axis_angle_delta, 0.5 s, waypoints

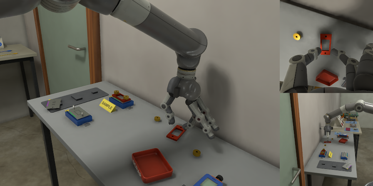R 799 48 55, -1 0 -100, 49 -87 -1, 31, tips 0 -28 176, 30 122 159, 0 26 178, -30 125 157. Camera 375 -474 457, 41 82 -41, 90 -43 4

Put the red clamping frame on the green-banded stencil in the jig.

position: 0.2 0.1 -2.6; rotation: -0.46 -0.51 0.72 1.1; gripper: 3.1; thumb: 0.0 0.0 0.0; index: 0.0 0.3 -0.3; middle: 0.0 0.0 0.0; ring: 0.0 0.0 0.0
